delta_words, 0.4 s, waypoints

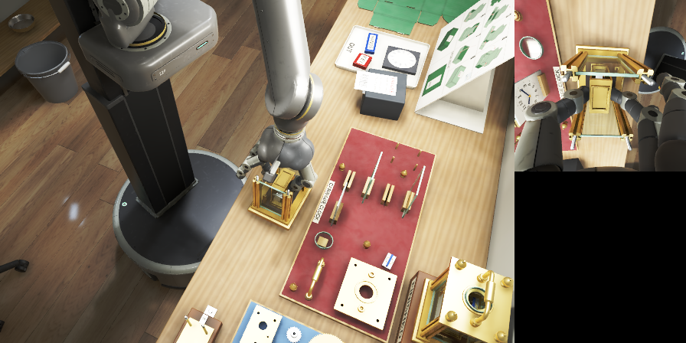R 53 782 505, -2 100 1, -88 -2 48, 25, tips 0 -26 175, 30 95 176, 0 22 178, -30 94 176. Base. Camera 885, -1 83 56, 100 1 0

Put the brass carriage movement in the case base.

R down 3 tipaway 0 close 14t500499500i500500500m500499500r500500500 B500500500
